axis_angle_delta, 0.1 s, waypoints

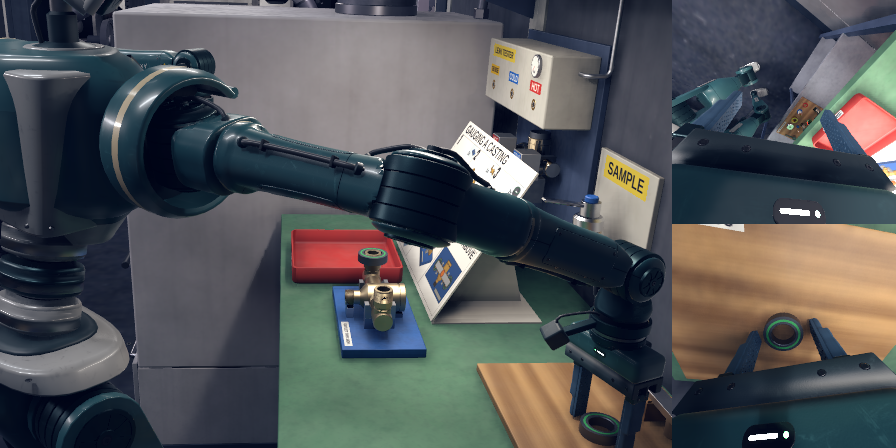R 337 -670 27, 1 0 -100, 42 91 0, 68. L 370 170 174, -2 1 -100, 89 -46 -2, 110. Base. Camera -455 -892 545, 72 61 -33, 65 -76 3

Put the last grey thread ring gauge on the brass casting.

right position: 0.0 0.0 -0.1; gripper: 2.8
left position: -0.1 0.0 0.0; rotation: 0.25 -0.97 0.03 0.4
base: 0.0 0.0 0.0
